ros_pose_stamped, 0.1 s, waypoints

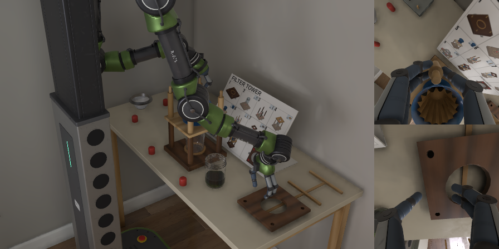R 405 -392 49, 0 0 -100, 0 -100 0, 58, tips 0 -38 145, 12 37 146, -12 37 146. L 445 71 271, 24 19 -95, 61 -79 0, 15, tips 0 16 145, 12 -16 146, -12 -15 146. Base. Camera -596 -1386 1170, 48 71 -52, 83 -56 0
right_pose: {position: {x: 0.4049, y: -0.3923, z: 0.0493}, orientation: {x: 1.000, y: -0.002, z: 0.000, w: 0.000}}
right_gripper: {position: 0.0577}
right_thumb: {thumb_x: 0.0000, thumb_y: -0.0378, thumb_z: 0.1451}
right_index: {index_x: 0.0115, index_y: 0.0367, index_z: 0.1462}
right_middle: {middle_x: -0.0115, middle_y: 0.0373, middle_z: 0.1463}
left_pose: {position: {x: 0.4454, y: 0.0712, z: 0.2711}, orientation: {x: -0.935, y: -0.319, z: -0.146, w: 0.052}}
left_gripper: {position: 0.0147}
left_thumb: {thumb_x: 0.0000, thumb_y: 0.0162, thumb_z: 0.1453}
left_index: {index_x: 0.0115, index_y: -0.0156, index_z: 0.1463}
left_middle: {middle_x: -0.0115, middle_y: -0.0155, middle_z: 0.1462}
base: {forward: 0.0000, left: 0.0000, turn_left: 0.000}

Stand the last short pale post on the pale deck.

right_pose: {position: {x: 0.4046, y: -0.3908, z: 0.0250}, orientation: {x: 1.000, y: 0.000, z: 0.000, w: -0.002}}
right_gripper: {position: 0.0481}
right_thumb: {thumb_x: 0.0000, thumb_y: -0.0334, thumb_z: 0.1451}
right_index: {index_x: 0.0115, index_y: 0.0322, index_z: 0.1462}
right_middle: {middle_x: -0.0115, middle_y: 0.0328, middle_z: 0.1463}
left_pose: {position: {x: 0.4447, y: 0.0716, z: 0.2706}, orientation: {x: -0.935, y: -0.318, z: -0.147, w: 0.060}}
left_gripper: {position: 0.0158}
left_thumb: {thumb_x: 0.0000, thumb_y: 0.0178, thumb_z: 0.1453}
left_index: {index_x: 0.0115, index_y: -0.0171, index_z: 0.1463}
left_middle: {middle_x: -0.0115, middle_y: -0.0170, middle_z: 0.1462}
base: {forward: 0.0000, left: 0.0002, turn_left: 0.000}
